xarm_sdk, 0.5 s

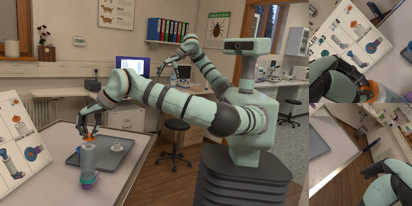R 381 -138 321, 0 0 -100, 100 0 0, 81, tips 13 -10 103, 18 89 104, 3 90 105. L 597 417 187, 1 0 -100, -100 0 -1, 5, tips 14 -30 104, 18 -48 105, 4 -48 105. Base. Camera 364 1076 471, 6 -97 -24, -99 -8 9
right.set_servo_cartesian([381.2, -138.0, 321.5, -179.8, -0.2, 90.1])
right.set_gripper_position(850)
right.move_thumb(12.6, -10.3, 103.3)
right.move_index(17.8, 89.0, 104.3)
right.move_middle(3.4, 89.6, 105.3)
left.set_servo_cartesian([597.0, 417.2, 187.0, -179.1, -0.2, -89.9])
left.set_gripper_position(58)
left.move_thumb(13.6, -29.9, 104.3)
left.move_index(18.2, -48.2, 105.4)
left.move_middle(3.5, -47.9, 105.0)
base.move(0.0, 0.0, 0.0)

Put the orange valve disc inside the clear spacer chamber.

right.set_servo_cartesian([381.1, -137.6, 321.5, -179.8, -0.2, 90.1])
left.set_servo_cartesian([597.9, 418.2, 161.8, -178.5, -0.8, -89.9])
left.set_gripper_position(0)
left.move_thumb(14.4, -42.1, 100.2)
left.move_index(17.2, -39.2, 102.1)
left.move_middle(3.9, -43.7, 103.2)
